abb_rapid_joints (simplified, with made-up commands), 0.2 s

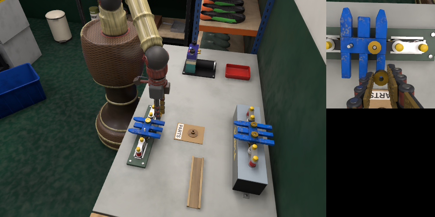R joints 58 38 23 63 1 55 -59, 416 -611 915, 1 1 -100, -1 100 1, 23. Torso joints 222. Base. Camera 544 -1264 1623, -11 69 -72, 99 16 0
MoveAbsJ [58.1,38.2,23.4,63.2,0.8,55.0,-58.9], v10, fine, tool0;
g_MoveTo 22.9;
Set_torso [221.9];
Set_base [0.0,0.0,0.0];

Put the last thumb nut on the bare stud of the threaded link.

MoveAbsJ [61.1,40.9,21.9,60.1,0.2,56.6,-66.8], v300, fine, tool0;
g_MoveTo 1.5;
Set_base [0.0,0.3,0.0];
